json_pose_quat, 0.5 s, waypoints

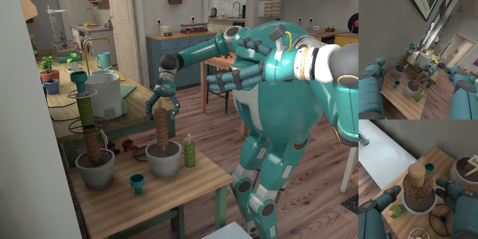R 511 11 251, 36 55 -76, 84 -54 0, 70, tips 0 -44 145, 12 43 147, -12 43 146. L 456 421 534, 52 -85 -7, -75 -50 44, 126, tips 0 75 145, 12 -74 147, -12 -74 147. Base. Camera 765 943 665, -30 -86 -41, -94 35 -4
{"right": {"position": [0.511, 0.011, 0.251], "rotation": [0.165, -0.823, -0.449, -0.306], "gripper": 0.070, "thumb": [0.000, -0.044, 0.145], "index": [0.012, 0.043, 0.147], "middle": [-0.012, 0.043, 0.146]}, "left": {"position": [0.456, 0.421, 0.534], "rotation": [0.458, 0.703, -0.204, 0.505], "gripper": 0.126, "thumb": [0.000, 0.075, 0.145], "index": [0.012, -0.074, 0.147], "middle": [-0.012, -0.074, 0.147]}, "base": [0.000, 0.000, 0.000]}

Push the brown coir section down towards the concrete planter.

{"right": {"position": [0.512, 0.013, 0.254], "rotation": [0.084, -0.864, -0.471, -0.156], "gripper": 0.071, "thumb": [0.000, -0.045, 0.145], "index": [0.012, 0.044, 0.147]}}
